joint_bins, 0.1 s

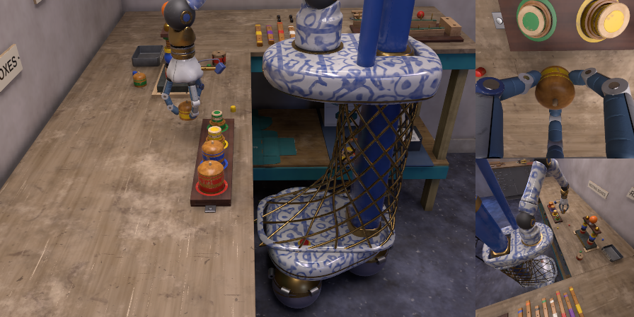R joints -49 40 -10 96 9 44 -26, 430 327 930, 0 0 -100, 50 87 0, 40, tips 0 -27 145, 24 14 145, -25 15 145. Torso joints 591. Base. Camera 252 1452 1517, 4 -83 -55, -100 -3 -2

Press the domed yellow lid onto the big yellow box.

119 125 128 128 127 130 138 45 128 128 128 128 128 128 128 128 128 128 128 128 128
